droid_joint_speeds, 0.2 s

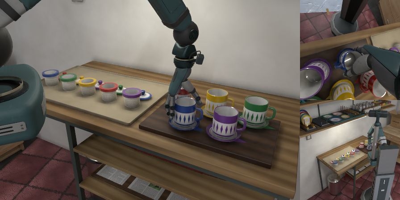R joints -7 44 97 39 -150, 598 31 98, 55 -24 -80, -73 32 -60, 90, tips 11 25 127, 24 128 112, 3 132 117. Torso joints 734. Base. Camera 162 -597 484, 37 82 -44, 91 -41 0

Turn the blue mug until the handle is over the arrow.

[0.00, -0.11, 0.04, 0.07, 0.00, 0.00, 0.016, -0.183, -0.032, -0.011, 0.019, -0.032, 0.004, 0.010, -0.034, 0.000, 0.000, 0.000, 0.00]
